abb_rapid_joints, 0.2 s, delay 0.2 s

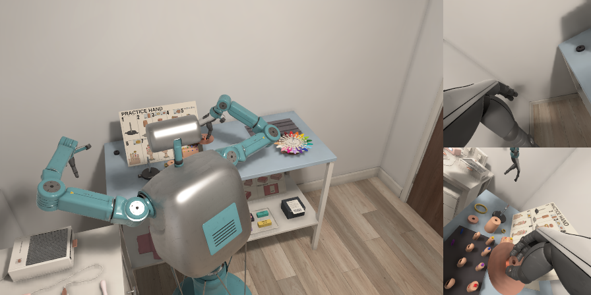R joints -15 81 68 128 110 -85 -4, 400 -351 165, 0 1 -100, 76 64 0, 18, tips 15 30 124, 24 63 125, 6 64 125. L joints 142 50 -112 97 83 -68 53, 638 280 165, 0 0 -100, -100 -9 0, 96, tips 15 12 123, 24 -105 124, 6 -106 125. Torso joints 134. Base. Camera -819 665 1221, 60 -56 -58, -69 -72 -2
T_ROB_R: MoveAbsJ [-15.2,80.7,68.5,127.9,110.1,-85.2,-3.9], vmax, fine, tool0;
T_ROB_R: g_MoveTo 18.2;
T_ROB_R: Set_thumb [15.5,30.2,124.3];
T_ROB_R: Set_index [23.9,62.8,125.0];
T_ROB_R: Set_middle [6.5,64.1,125.3];
T_ROB_L: MoveAbsJ [141.8,50.3,-112.4,97.2,82.6,-68.5,53.3], vmax, fine, tool0;
T_ROB_L: g_MoveTo 96.0;
T_ROB_L: Set_thumb [15.1,12.4,122.9];
T_ROB_L: Set_index [23.6,-105.3,124.4];
T_ROB_L: Set_middle [6.3,-106.3,125.4];
Set_torso [133.7];
Set_base [0.0,0.0,0.0];

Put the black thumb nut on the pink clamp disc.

T_ROB_R: MoveAbsJ [-15.2,81.2,68.5,128.0,110.0,-85.4,-3.6], vmax, fine, tool0;
T_ROB_R: g_MoveTo 3.8;
T_ROB_R: Set_thumb [15.6,38.1,122.4];
T_ROB_R: Set_index [23.8,60.0,124.3];
T_ROB_R: Set_middle [6.3,59.3,123.5];
T_ROB_L: MoveAbsJ [141.8,50.5,-112.4,97.4,82.4,-68.4,53.4], vmax, fine, tool0;
T_ROB_L: Set_thumb [15.4,12.1,122.7];
T_ROB_L: Set_index [23.7,-105.5,124.3];
T_ROB_L: Set_middle [6.4,-105.9,125.3];
Set_base [22.5,-24.0,-11.0];
